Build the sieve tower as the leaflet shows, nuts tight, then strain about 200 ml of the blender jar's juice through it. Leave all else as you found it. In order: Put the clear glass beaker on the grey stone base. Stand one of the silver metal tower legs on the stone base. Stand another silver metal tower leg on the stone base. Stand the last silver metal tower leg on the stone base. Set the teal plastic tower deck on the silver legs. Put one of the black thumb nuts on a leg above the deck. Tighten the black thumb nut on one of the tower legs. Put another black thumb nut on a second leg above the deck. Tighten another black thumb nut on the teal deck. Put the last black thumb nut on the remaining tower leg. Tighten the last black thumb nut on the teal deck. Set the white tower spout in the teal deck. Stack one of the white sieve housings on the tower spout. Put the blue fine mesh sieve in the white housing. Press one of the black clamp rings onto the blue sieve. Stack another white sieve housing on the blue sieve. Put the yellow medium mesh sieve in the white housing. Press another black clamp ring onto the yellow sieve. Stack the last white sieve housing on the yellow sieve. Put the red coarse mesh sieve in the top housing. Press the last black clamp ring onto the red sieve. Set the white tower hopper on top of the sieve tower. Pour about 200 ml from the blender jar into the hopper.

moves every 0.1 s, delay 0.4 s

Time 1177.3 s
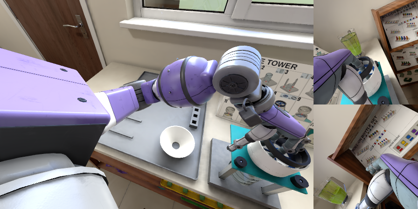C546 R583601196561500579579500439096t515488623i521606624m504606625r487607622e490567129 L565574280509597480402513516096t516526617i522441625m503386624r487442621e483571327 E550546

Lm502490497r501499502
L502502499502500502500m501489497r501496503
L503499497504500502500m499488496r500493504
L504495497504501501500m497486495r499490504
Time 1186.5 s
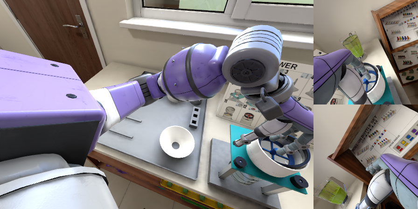C546 R582601196561500579579500439096t515488623i521606624m504606625r487607622e490566129 L566567280509598484402511517088t516526617i522440625m504407625r488440621e488566328 E550546

L500505500
hold
hold
hold
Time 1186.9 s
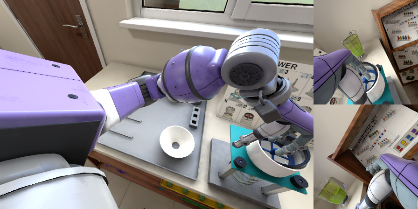C546 R582601196561500579579500439096t515488623i521606624m504606625r487607622e490566129 L566569280509598484402511516088t516526617i522440625m504407625r488440621e488567327 E550546

L500505500
L499509500
L499510500
L500508500500501500500
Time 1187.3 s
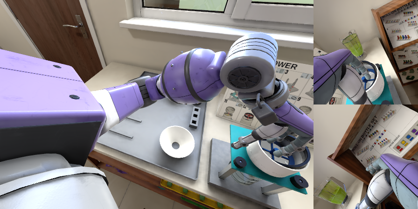C546 R582601196561500579579500439096t515488623i521606624m504606625r487607622e490566129 L566570280509598485402511516088t516526617i522440625m504407625r488440621e487568327 E550546

L501506500
L500505500
hold
hold
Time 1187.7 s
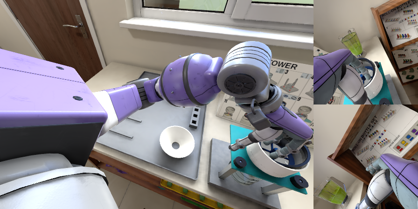C546 R582601196561500579579500439096t515488623i521606624m504606625r487607622e490566129 L565573280509598484402511516088t516526617i522440625m504407625r488440621e486569327 E550546

Lr500499501
hold
Li500504499m500494500r500505498
Lr500506498
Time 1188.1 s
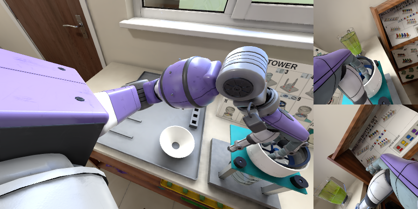C546 R582601196561500579579500439096t515488623i521606624m504606625r487607622e490566129 L565575280509598485402511517088t516526617i522440625m504407625r488440621e485570326 E550546

Li500504499m500494500
Li499504499m500494499
Lm501494499r500502499
Li499503499m501494499r500502499
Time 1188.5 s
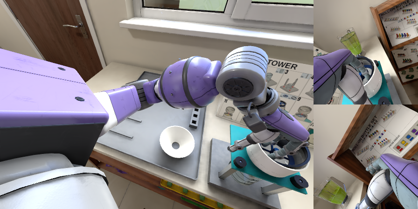C546 R582601196561500579579500439096t515488623i521606624m504606625r487607622e490566129 L565574280509598485402511517089t516526617i522442625m504403625r488443620e485570326 E550546

Li500503499m501494499
Li500503499m501494499r500502499
Li501503500m500494499
Lm499494499
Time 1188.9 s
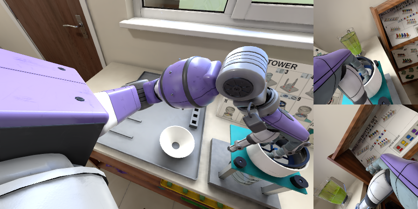C546 R582601196561500579579500439096t515488623i521606624m504606625r487607622e490566129 L565574280509598485402511517089t516526617i521445624m504399625r488446620e485570326 E550546

Li500504499m498494499
Li499506498m497494499
Li499505498
Li501497500r500497500
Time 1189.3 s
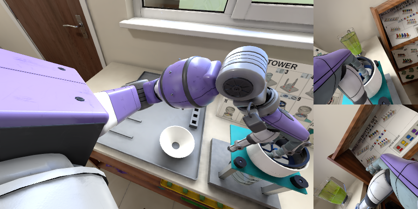C546 R582601196561500579579500439096t515488623i521606624m504606625r487607622e490566129 L565574280509598485402511517090t516526617i521446625m505398625r487446619e485570326 E550546

Li501497500
Lm500494499r501497500
Li500497500m501494499r501497500
Li499497500m502494499r500497500
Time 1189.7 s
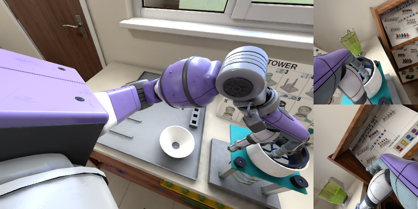C546 R583601196561500579579500439096t515488623i521606624m504606625r487607622e490566129 L565574280509598485402511517090t516526617i521446625m503397625r487446619e485570327 E550546

Lm503495499r499498500
Li499497500
Li500498500m502497500
Lm500498500
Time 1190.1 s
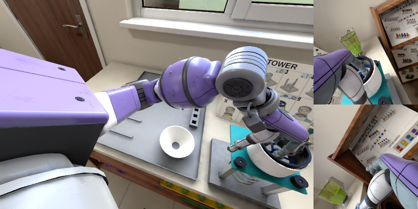C546 R582601196561500579579500439096t515488623i521606624m504606625r487607622e490566129 L565575280509598485402511517095t516526617i522442625m503392625r488442619e485570326 E550546

Li501501500m498500501
Li501503500m497501501
Lm497502501
Li500501500m497502500
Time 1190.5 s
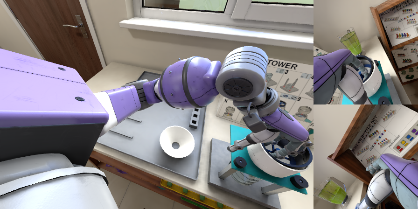C546 R582601196561500579579500439096t515488623i521606624m504606625r487607622e490566129 L565575280509598485402511517096t516526617i521439625m506389625r487440619e485570326 E550546

Lm498500499
L501499500m500499498
L501496500500499500500i500499500m503496498
L500492500m505495498
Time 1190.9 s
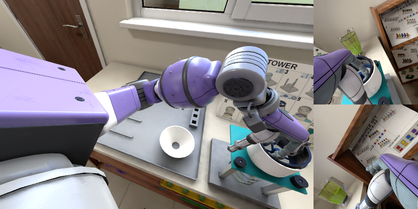C546 R582601196561500579579500439096t515488623i521606624m504606625r487607622e490566129 L565575280509598485402511517095t516526617i522442625m503391626r487440619e485570326 E550546

L500488500m505494498
L500486500m504495499
L501486500m500497501
L500490500m497502502
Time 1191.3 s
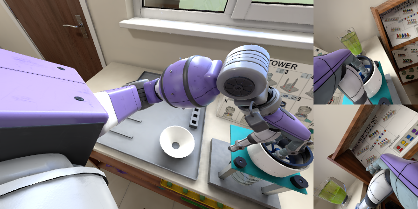C546 R582601196561500579579500439096t515488623i521606624m504606625r487607622e490566129 L565573280509598485402511516096t516526617i522441625m504391624r487440619e485570326 E550546

L500495500m496504501
Lm498504501
hold
hold
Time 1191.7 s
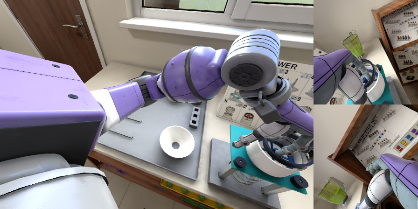C546 R582601196561500579579500439096t515488623i521606624m504606625r487607622e490566129 L566568280509598485402511516096t516526617i522440625m507386624r487440619e488567327 E550546

hold
E489499
E465496
E434493
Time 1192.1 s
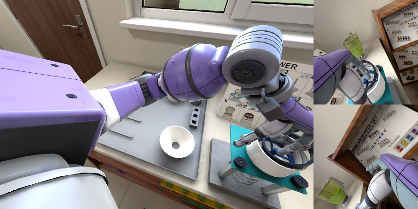C546 R582601196561500579579500439096t515488623i521606624m504606625r487607622e490566129 L566567280509598485402511516096t516526617i522440625m504390625r487440619e488566327 E550546

E414490
E412490
E433492
hold
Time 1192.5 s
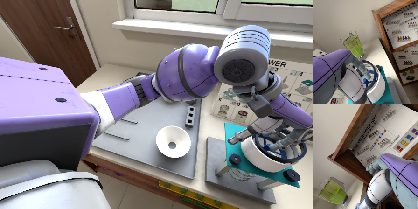C546 R585602202555500583583500445096t515488623i521606624m504606625r487607622e498567129 L561567285510598485401511508096t516526617i522440625m504390625r487440619e481567326 E545546

hold
hold
hold
hold
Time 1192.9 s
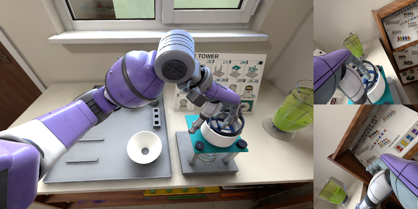C544 R589602232524500597597500476096t515488623i521606624m504606625r487607622e531567133 L540568302514598489404511475096t516526617i522440625m504390625r487440619e450567314 E526544

hold
Li499501501m500502500r500502501
Li499503501m500509500r500503502
Lr500502502
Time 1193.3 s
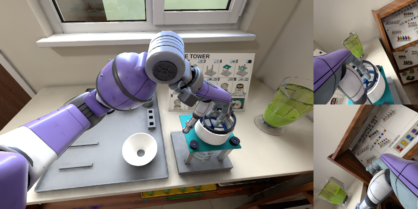C543 R589603235521500598598500479096t515488623i521606624m504606625r487607622e534568134 L537568303515598490405511472096t516526617i522440625m504390625r487440619e447567312 E524543

hold
hold
hold
hold
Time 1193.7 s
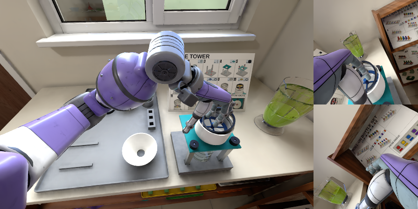C543 R589603235521500598598500479096t515488623i521606624m504606625r487607622e534568134 L537568303515598490405511472093t516526617i521442626m504396625r487442621e447567312 E524543

hold
hold
hold
L500503500502501495500
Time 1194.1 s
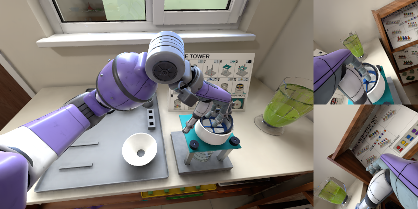C543 R589603235521500598598500479096t515488623i521606624m504606625r487607622e534568134 L537568303515598490405511472090t516526617i521443626m504399625r487443621e447567312 E524543

L500506500503501490500
L500507501504501488500
L501507501504501487500
L501508500504502488500
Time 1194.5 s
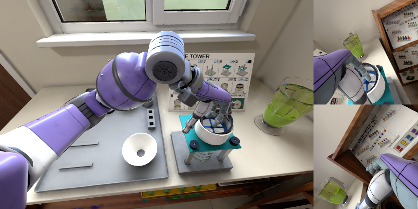C543 R589603235521500598598500479096t515488623i521606624m504606625r487607622e534568134 L537568303516598490405512472090t516526617i521443626m504399625r487443621e447567312 E524543

L500507500503501489500
L500504500502501493500
hold
hold
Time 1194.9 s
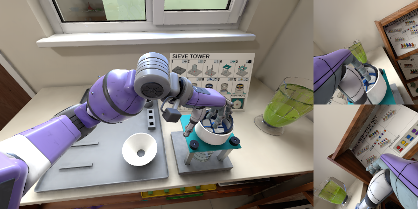C543 R589603235521500598598500479096t515488623i521606624m504606625r487607622e534568134 L538571303533594495408530475090t516526617i521443626m504399625r487443621e439574307 E524543

L500503500499500498500
L499505500498500496500
L499505500497500496500
L499505500497501496500
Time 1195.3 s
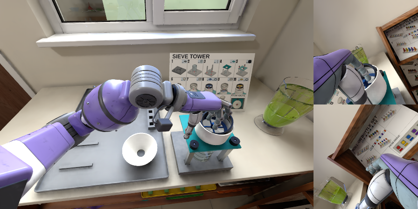C543 R589603235521500598598500479096t515488623i521606624m504606625r487607622e534568134 L538573303540592497411539477090t516526617i521443626m504399625r487443621e434578303 E524543

L499505500497501496500
L498505500498500496500
L499503500
hold
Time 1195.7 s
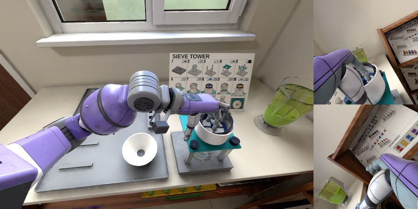C543 R589603235521500598598500479096t515488623i521606624m504606625r487607622e534568134 L539574303545589494413542476090t516526617i521443626m504399625r487443621e432580300 E524543

hold
hold
Li500506498m500494499r501505498
hold
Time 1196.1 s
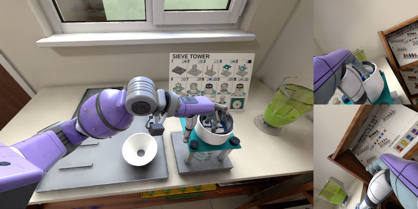C543 R589603235521500598598500479096t515488623i521606624m504606625r487607622e534568134 L538576303549587492414546475090t516526617i521443626m504399625r487443621e429582298 E524543

Lm500494499r501505498
Li500502499m500494499r500505498
Li500502499m500494499r500504498
Lm499494498r500503498
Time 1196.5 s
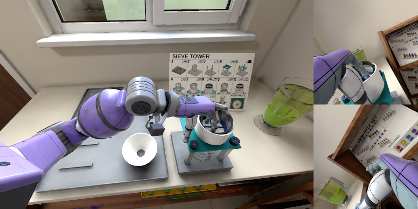C543 R589603235521500598598500479096t515488623i521606624m504606625r487607622e534568134 L538576303548587492414545475090t516526617i521446625m504396625r488445620e429582298 E524543

Lm499494498
Li499503498r501503498
Lm500494498r501504498
Li499504498r501505497
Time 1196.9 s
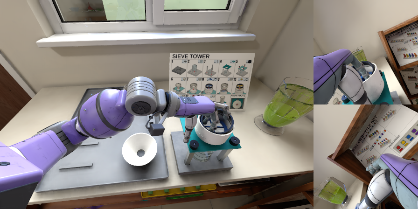C543 R589603235521500598598500479096t515488623i521606624m504606625r487607622e534568134 L538576303549587492414546475091t516526617i521449623m504392624r488450618e429582298 E524543

Li500506497
hold
Lm501494498
Li500505497r500501499
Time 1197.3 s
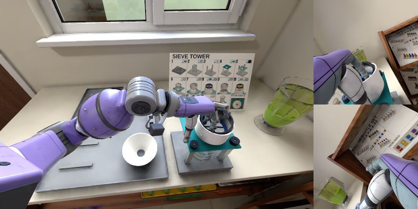C543 R589603235521500598598500479096t515488623i521606624m504606625r487607622e534568134 L538576303549587492414546475091t516526617i520450622m504391623r489452617e429582298 E524543

hold
Li499505498m500494499r499499501
L500498500m498494498r499497502
L500495499r499496502
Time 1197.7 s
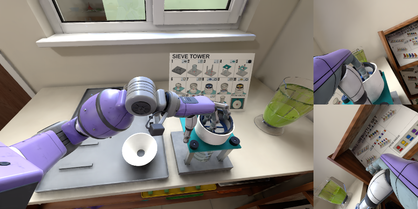C543 R589603235521500598598500479096t515488623i521606624m504606625r487607622e534568134 L538576303549587492414545475090t516526617i521452621m505392623r489453616e429582298 E524543

L499493499499501500500m497494499r500499501
L499490500498501503500m497495499r500501500
L499488501497501508500r501502499
L501488500495501511500m499494498
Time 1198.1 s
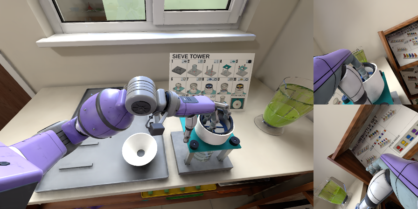C543 R589603235521500598598500479096t515488623i521606624m504606625r487607622e534568134 L538575303548587492414545475089t516526617i520453621m505392623r488452617e429582298 E524543

L501488500493500513500m501494499
L501489500493499513500m503494499
L501491500495499510500m503494499
L500495500498499506500m503494499
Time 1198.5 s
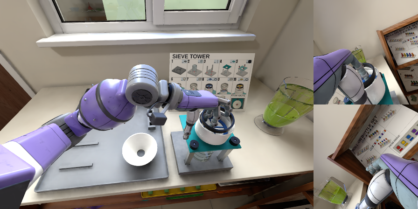C543 R589603235521500598598500479096t515488623i521606624m504606625r487607622e534568134 L538571303542590488411538475089t516526617i520452622m502393623r488452617e432578302 E524543

L500498500499499503500m500494499
Lm498494499
Lm497494499
Lm497494498
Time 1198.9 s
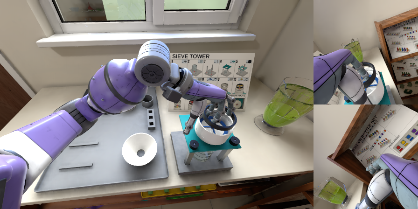C543 R589603235521500598598500479096t515488623i521606624m504606625r487607622e534568134 L537567302527594481406521472089t516526617i520453622m506392623r489452617e440571309 E524543

Lm496494498
hold
hold
Lm499494499
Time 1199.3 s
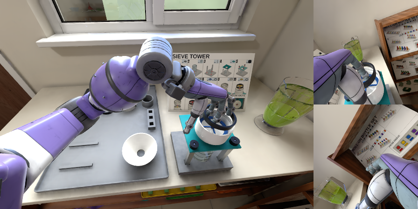C543 R589603235521500598598500479096t515488623i521606624m504606625r487607622e534568134 L537567302525595480406519471090t516526617i520453622m505392623r489452617e442570310 E524543

L500501500499500500500i500504498m501494499
L500504500497499501500m502494499
L501508501495498501500m503494499
L501511500
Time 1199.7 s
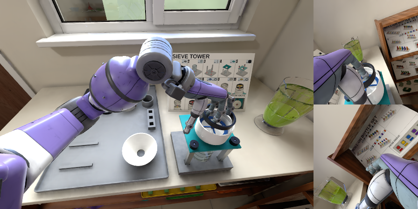C543 R589603235521500598598500479096t515488623i521606624m504606625r487607622e534568134 L537567302525595480406519471089t516526617i520452622m503392623r489452617e442570310 E524543

L500510500m500494499
L499506500m498494499
L499503500m497494499
L499503500m497494499
